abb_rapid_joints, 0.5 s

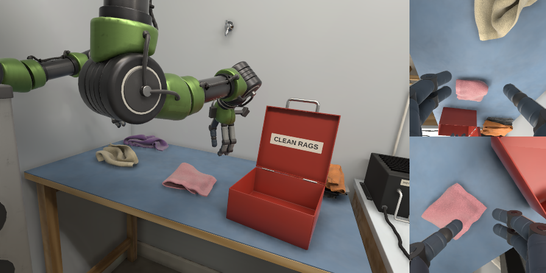R joints 16 -11 110 44 -77 110, 452 -232 171, 14 9 -99, -62 -77 -16, 40, tips 0 -29 145, 12 28 147, -12 28 147. L joints 1 -12 115 17 -57 -172, 473 148 201, 8 -37 -93, 100 7 6, 70, tips 0 44 145, 12 -43 147, -12 -44 147. Torso joints 798. Base. Camera -257 -481 397, 89 38 -25, 41 -91 7
T_ROB_R: MoveAbsJ [16.1,-11.2,110.3,44.2,-77.1,110.4], vmax, fine, tool0;
T_ROB_R: g_MoveTo 40.2;
T_ROB_R: Set_thumb [0.0,-29.4,145.3];
T_ROB_R: Set_index [11.5,27.9,146.8];
T_ROB_R: Set_middle [-11.5,28.0,146.6];
T_ROB_L: MoveAbsJ [0.7,-11.9,114.6,16.7,-57.4,-172.3], vmax, fine, tool0;
T_ROB_L: g_MoveTo 70.3;
T_ROB_L: Set_thumb [0.0,43.9,145.3];
T_ROB_L: Set_index [11.5,-43.3,146.8];
T_ROB_L: Set_middle [-11.5,-43.6,146.9];
Set_torso [797.8];
Set_base [0.0,0.0,0.0];

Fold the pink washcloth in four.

T_ROB_R: MoveAbsJ [9.2,-10.7,103.1,39.6,-70.1,112.2], vmax, fine, tool0;
T_ROB_R: g_MoveTo 23.8;
T_ROB_R: Set_thumb [0.0,-20.2,144.3];
T_ROB_R: Set_index [11.5,18.6,145.8];
T_ROB_R: Set_middle [-11.5,20.0,145.6];
T_ROB_L: g_MoveTo 70.1;
T_ROB_L: Set_thumb [0.0,44.5,145.3];
T_ROB_L: Set_index [11.5,-42.9,146.8];
T_ROB_L: Set_middle [-11.5,-43.2,146.9];
Set_base [-0.1,0.1,0.0];
